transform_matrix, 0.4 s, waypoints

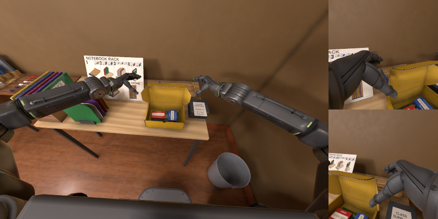R 589 -131 251, 27 71 -66, 95 -6 32, 81, tips 13 -11 103, 18 89 104, 4 90 106, -11 90 102, -24 88 86. L 598 165 249, 22 -73 -65, -95 -1 -32, 81, tips 13 11 103, 18 -89 104, 3 -90 105, -10 -90 102, -24 -89 85. Base. Head 3 50. Camera 131 4 607, 64 3 -76, 5 -100 0
right matrix: -0.184 0.945 0.270 0.589 0.706 -0.064 0.706 -0.131 0.684 0.320 -0.655 0.251; gripper: 0.081; thumb: 0.013 -0.011 0.103; index: 0.018 0.089 0.104; middle: 0.004 0.090 0.106; ring: -0.011 0.090 0.102; little: -0.024 0.088 0.086
left matrix: -0.225 -0.948 0.225 0.598 -0.686 -0.010 -0.727 0.165 0.692 -0.318 -0.648 0.249; gripper: 0.081; thumb: 0.013 0.011 0.103; index: 0.018 -0.089 0.104; middle: 0.003 -0.090 0.105; ring: -0.010 -0.090 0.102; little: -0.024 -0.089 0.085
base: 0.000 0.000 0.000
head: 0.048 0.868

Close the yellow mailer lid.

right matrix: -0.510 0.859 0.053 0.607 0.811 0.459 0.362 -0.119 0.286 0.227 -0.931 0.264; thumb: 0.013 -0.010 0.103; middle: 0.004 0.089 0.105
left matrix: -0.552 -0.833 0.033 0.615 -0.782 0.503 -0.368 0.152 0.290 -0.229 -0.929 0.263; middle: 0.003 -0.089 0.105
base: 0.000 0.000 -0.001
